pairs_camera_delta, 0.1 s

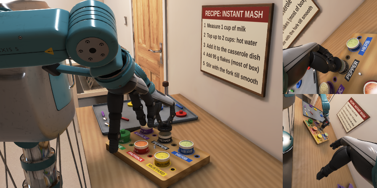R -19 73 519, 5 95 30, 48 -29 83, 96, tips 15 -12 123, 21 106 124, 4 106 125. L 88 109 1038, 4 95 32, -96 13 -27, 9, tips 15 -34 124, 24 -58 126, 6 -58 125. Base. Camera 530, -5 -95 -31

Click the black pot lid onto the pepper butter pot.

R: position x=+0 y=+0 z=+1 thumb thumb_x=+0 thumb_y=+0 thumb_z=+0 index index_x=+0 index_y=+0 index_z=+0 middle middle_x=+0 middle_y=+0 middle_z=+0 | L: position x=+1 y=+8 z=-3 rotation rx=-0.2 ry=+0.2 rz=-0.2 grip=-9 thumb thumb_x=+2 thumb_y=-18 thumb_z=-7 index index_x=-3 index_y=+11 index_z=-4 middle middle_x=+0 middle_y=+8 middle_z=-4
